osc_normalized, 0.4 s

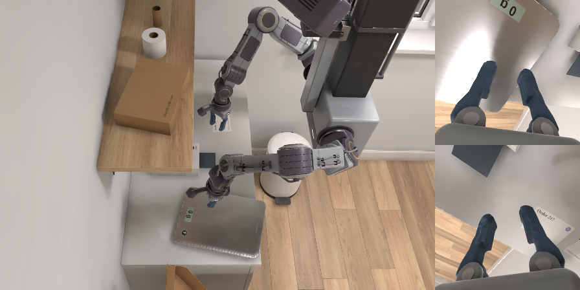R 398 -74 989, 7 14 -99, 74 -67 -4, 30. L 426 251 988, 12 -13 -98, 4 -99 13, 27. Base. Camera 487 954 2253, -5 -59 -80, -100 2 5

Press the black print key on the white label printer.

[0.304, 0.138, -0.046, 0.075, -0.165, -0.087, 1.00, 0.184, -0.540, -0.048, -0.127, -0.081, 0.287, 0.99, 0.000, 0.000, 0.000]
